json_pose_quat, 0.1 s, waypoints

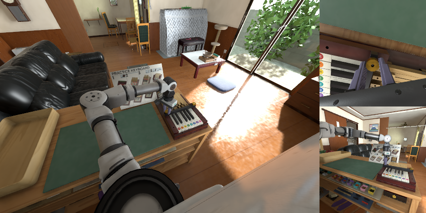R 685 -256 103, 0 1 -100, 89 45 1, 27. Base. Camera 245 -29 661, 65 -25 -72, -37 -93 0
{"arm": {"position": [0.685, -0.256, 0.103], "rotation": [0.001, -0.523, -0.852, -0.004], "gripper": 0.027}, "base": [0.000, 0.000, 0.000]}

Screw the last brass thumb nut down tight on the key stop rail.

{"arm": {"position": [0.685, -0.257, 0.103], "rotation": [0.001, -0.522, -0.853, -0.004], "gripper": 0.034}}
